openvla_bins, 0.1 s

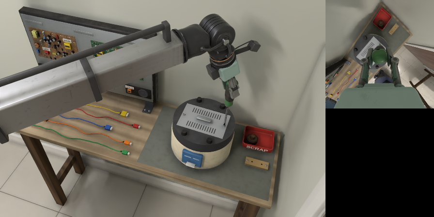R 202 -59 966, 31 55 77, 39 67 -63, 32. Base. Camera 986, 0 -68 -73

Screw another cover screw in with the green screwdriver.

128 128 128 128 156 159 0 128 128 128
